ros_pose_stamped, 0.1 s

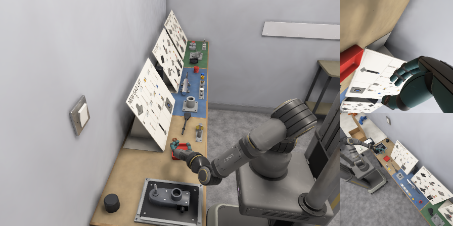R 410 -6 115, 0 -98 -20, 100 0 0, 28, tips 13 19 105, 20 59 105, 6 59 105. Base. Camera 370 694 807, 10 -79 -61, -99 -14 1
pose: {position: {x: 0.4099, y: -0.0055, z: 0.1154}, orientation: {x: 0.546, y: 0.549, z: -0.447, w: 0.448}}
gripper: {position: 0.0280}
thumb: {thumb_x: 0.0126, thumb_y: 0.0187, thumb_z: 0.1048}
index: {index_x: 0.0197, index_y: 0.0593, index_z: 0.1053}
middle: {middle_x: 0.0056, middle_y: 0.0593, middle_z: 0.1052}
base: {forward: 0.0000, left: 0.0000, turn_left: 0.000}

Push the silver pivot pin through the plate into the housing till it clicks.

pose: {position: {x: 0.4088, y: -0.0068, z: 0.1159}, orientation: {x: 0.547, y: 0.549, z: -0.446, w: 0.448}}
gripper: {position: 0.0282}
thumb: {thumb_x: 0.0127, thumb_y: 0.0189, thumb_z: 0.1048}
index: {index_x: 0.0202, index_y: 0.0600, index_z: 0.1058}
middle: {middle_x: 0.0056, middle_y: 0.0595, middle_z: 0.1053}
base: {forward: -0.0254, left: -0.0394, turn_left: 0.000}
